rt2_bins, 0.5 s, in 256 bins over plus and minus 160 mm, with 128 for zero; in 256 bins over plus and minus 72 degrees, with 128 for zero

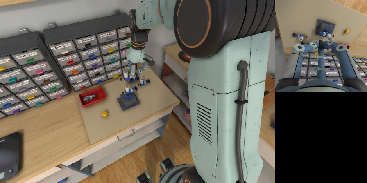R 476 -41 227, -1 11 -99, 25 96 10, 10, tips 0 -13 146, 12 7 146, -11 6 146. Base. Head -28 52. Camera 42 175 693, 55 -29 -78, -47 -88 0

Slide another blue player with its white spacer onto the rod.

0 128 128 88 128 128 128 255 128 128 128 128 128 128 128 129 129 128 128 128 128 128
